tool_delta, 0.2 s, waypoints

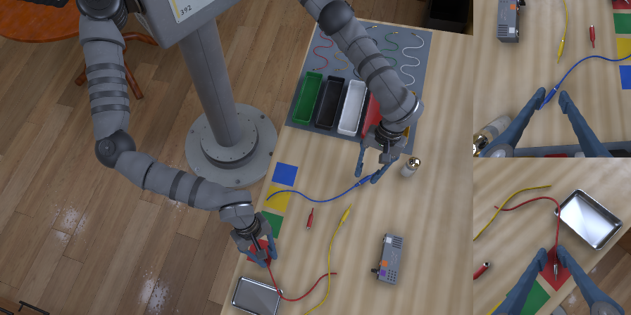R -39 1039 144, 25 90 -36, -82 0 -57, 22. L 266 1008 374, -18 92 -34, -88 0 48, 30. Camera 1057, -11 91 40, 99 12 0

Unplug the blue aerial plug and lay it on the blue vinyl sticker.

R500500500 L488492495499497501500
